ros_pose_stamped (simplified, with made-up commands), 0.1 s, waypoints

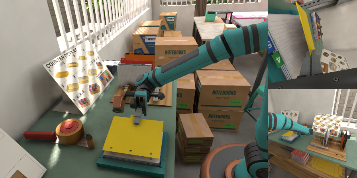R 631 -49 910, 30 92 -24, 8 23 97, 1. Base. Camera 669 472 1369, -5 -86 -51, -99 9 -5
pose: {position: {x: 0.6314, y: -0.0489, z: 0.9102}, orientation: {x: 0.125, y: 0.779, z: 0.607, w: 0.096}}
gripper: {position: 0.0010}
base: {forward: 0.0000, left: 0.0000, turn_left: 0.000}

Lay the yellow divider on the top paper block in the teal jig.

pose: {position: {x: 0.6317, y: -0.0491, z: 0.8903}, orientation: {x: 0.127, y: 0.783, z: 0.601, w: 0.097}}
gripper: {position: 0.0000}
base: {forward: 0.0007, left: -0.0005, turn_left: 0.000}
